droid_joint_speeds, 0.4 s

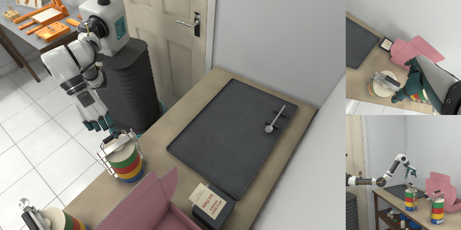R joints 86 47 66 22 -110 -6, 504 -620 1127, -2 0 -100, 92 -39 -2, 71, tips 15 -12 123, 16 104 124, 6 43 75, -10 40 66, -21 39 60. Torso joints 230. Base. Camera 914 -863 1649, -34 53 -77, 89 44 -9

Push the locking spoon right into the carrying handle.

[0.01, -0.01, -0.04, -0.02, 0.02, -0.01, 0.26, 0.000, 0.000, 0.000, 0.000, 0.000, 0.000, 0.000, 0.000, 0.000, 0.000, 0.000, 0.000, 0.000, 0.000, 0.000, 0.000, 0.036, -0.014, 0.125]
